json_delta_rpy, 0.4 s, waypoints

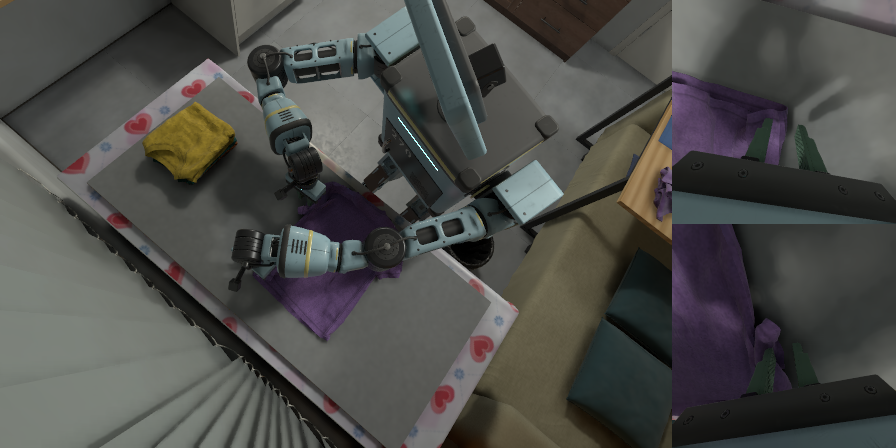R 382 -96 42, -3 11 -99, 30 -95 -11, 25. L 613 8 47, -1 5 -100, 29 -96 -5, 32. Base. Camera 662 193 1086, -28 -16 -95, -82 55 16

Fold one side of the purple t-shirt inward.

{"right": {"position": {"x": -1.3, "y": 5.6, "z": -8.3}, "rotation": {"roll": -2.7, "pitch": -0.7, "yaw": -0.1}}, "left": {"position": {"x": -0.8, "y": -0.2, "z": -10.8}}, "base": {"forward": -0.2, "left": -0.2, "turn_left": 0.0}}
